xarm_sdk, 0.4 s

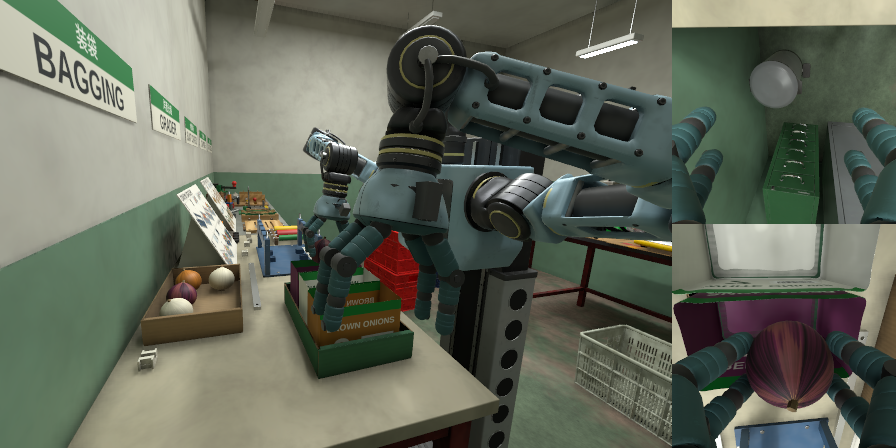R 353 -44 953, 14 0 -99, 99 5 14, 51, tips 19 -29 130, 19 38 131, -19 38 131, -19 -29 131. L 423 397 1021, 17 10 -98, -99 2 -17, 98, tips 19 57 131, 19 -57 131, -19 -57 131, -19 57 131. Base. Camera 552 638 1158, -31 -93 -19, -95 31 3
right.set_servo_cartesian([353.3, -44.4, 952.8, 172.1, 0.4, 92.6])
right.set_gripper_position(386)
right.move_thumb(18.7, -29.0, 130.4)
right.move_index(18.6, 38.0, 131.0)
right.move_middle(-18.6, 38.0, 131.0)
right.move_ring(-18.6, -29.3, 131.0)
left.set_servo_cartesian([422.7, 396.9, 1021.0, -170.1, 6.1, -90.0])
left.set_gripper_position(749)
left.move_thumb(18.8, 57.4, 131.2)
left.move_index(18.6, -57.2, 131.0)
left.move_middle(-18.6, -57.5, 131.1)
left.move_ring(-18.6, 57.1, 131.5)
base.move(0.0, 0.0, 0.0)

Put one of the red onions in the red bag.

right.set_servo_cartesian([365.4, -43.8, 873.3, 166.2, 0.3, 92.5])
right.set_gripper_position(273)
right.move_thumb(18.5, -18.8, 128.1)
right.move_index(18.6, 21.1, 128.6)
right.move_middle(-18.6, 20.9, 128.6)
right.move_ring(-18.6, -12.3, 126.7)
left.set_servo_cartesian([422.7, 396.8, 1021.0, -170.1, 6.1, -90.0])
left.set_gripper_position(747)
left.move_thumb(18.8, 56.9, 131.0)
left.move_index(18.6, -57.5, 130.9)
left.move_middle(-18.6, -57.5, 131.0)
left.move_ring(-18.6, 57.8, 131.3)
